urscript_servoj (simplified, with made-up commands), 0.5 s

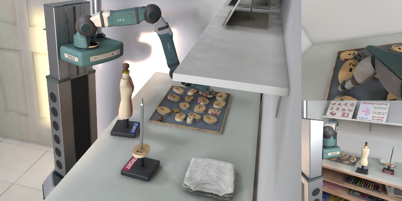R joints -46 72 90 -39 61, 502 510 26, -2 74 -68, 100 3 0, 60, tips 15 -4 125, 15 98 125, 6 44 69. Torso joints 730. Base. Camera 1542 -1178 861, -60 68 -42, 74 67 3
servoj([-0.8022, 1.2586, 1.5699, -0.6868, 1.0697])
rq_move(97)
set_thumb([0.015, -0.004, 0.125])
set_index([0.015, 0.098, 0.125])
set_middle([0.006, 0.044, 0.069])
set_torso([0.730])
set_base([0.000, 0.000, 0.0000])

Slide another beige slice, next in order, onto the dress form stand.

servoj([-0.8025, 1.2061, 1.6075, -0.6633, 1.0633])
rq_move(137)
set_thumb([0.015, 0.001, 0.125])
set_index([0.015, 0.094, 0.126])
set_base([0.000, 0.000, 0.0003])
